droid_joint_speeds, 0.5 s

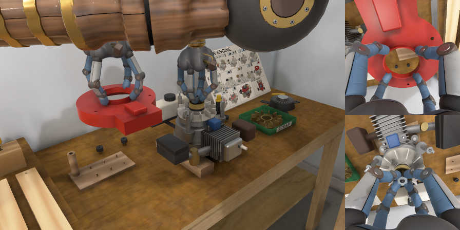R joints 22 102 -113 106 96 -65 42, 616 -5 971, 0 0 -100, 79 62 0, 18, tips 0 -19 177, 19 -1 178, -1 18 177, -19 0 177. L joints 63 88 -87 122 90 -93 8, 577 294 1071, 0 0 -100, -64 77 0, 91, tips 0 54 178, 56 0 178, 0 -57 178, -55 0 178. Torso joints 366. Base. Camera -173 508 1373, 79 -41 -45, -48 -88 -4

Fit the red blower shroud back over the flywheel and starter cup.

[-0.04, 0.07, -0.08, -0.01, 0.07, 0.09, 1.72, 0.98, 0.000, 0.000, 0.000, 0.000, 0.000, 0.000, 0.002, 0.000, 0.000, 0.000, 0.000, 0.000, 0.00, -0.01, -0.01, 0.00, -0.01, 0.00, 0.00, 0.61, 0.000, 0.000, 0.000, 0.000, 0.000, 0.000, 0.000, 0.000, 0.000, 0.000, 0.000, 0.000, 0.005, 0.000, 0.000, 0.000]
